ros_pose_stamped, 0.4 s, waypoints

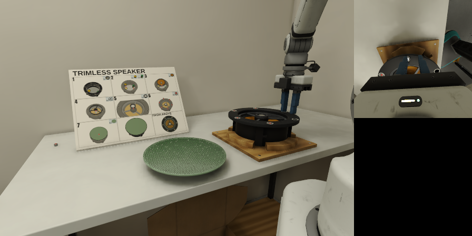R 186 -544 110, 0 1 -100, -78 62 0, 28. Camera 174 239 276, 51 -82 -27, -85 -52 -2
pose: {position: {x: 0.1856, y: -0.5436, z: 0.1101}, orientation: {x: -0.435, y: 0.900, z: 0.004, w: 0.002}}
gripper: {position: 0.0279}

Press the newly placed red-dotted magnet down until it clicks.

pose: {position: {x: 0.1870, y: -0.5421, z: 0.1199}, orientation: {x: -0.437, y: 0.899, z: 0.004, w: 0.000}}
